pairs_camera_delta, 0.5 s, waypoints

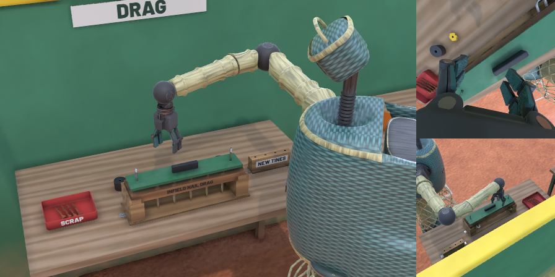R -161 27 2121, 1 87 50, 85 25 -46, 79. Camera 2116, 0 -86 -51

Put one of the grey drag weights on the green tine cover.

position x=-145 y=-17 z=+43 rotation rx=-0.4 ry=-32.5 rz=-18.2 grip=+1
